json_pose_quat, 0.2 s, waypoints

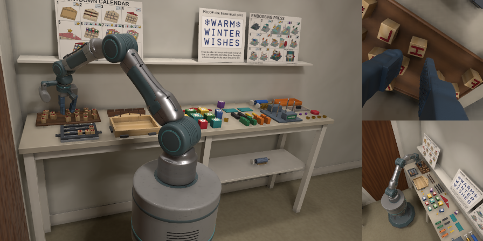R 535 505 56, 23 11 -97, -46 89 -1, 28. Base. Camera -867 211 609, 90 -21 -38, -19 -98 9
{"arm": {"position": [0.535, 0.505, 0.056], "rotation": [0.126, -0.234, 0.964, 0.028], "gripper": 0.028}, "base": [0.000, 0.000, 0.000]}

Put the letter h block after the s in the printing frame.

{"arm": {"position": [0.535, 0.505, 0.032]}, "base": [0.000, 0.001, 0.001]}
